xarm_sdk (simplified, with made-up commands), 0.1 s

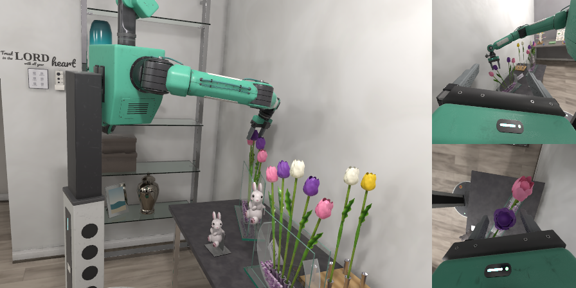R 715 -112 1183, -13 33 -94, 99 11 -9, 72. L 402 358 1460, 32 -95 -7, -87 -26 -41, 110. Base. Camera -475 -1342 1528, 59 77 -23, 80 -59 8
right.set_servo_cartesian([714.6, -111.9, 1183.3, -174.3, -19.9, 94.3])
right.set_gripper_position(558)
left.set_servo_cartesian([402.4, 357.7, 1459.8, -99.7, -65.6, -152.5])
left.set_gripper_position(850)
base.move(0.0, 0.0, 0.0)

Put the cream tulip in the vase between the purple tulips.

right.set_servo_cartesian([715.2, -114.1, 1189.3, -174.3, -20.0, 94.4])
left.set_servo_cartesian([402.6, 357.7, 1459.8, -99.7, -65.5, -152.5])
base.move(0.0, 0.2, 0.0)
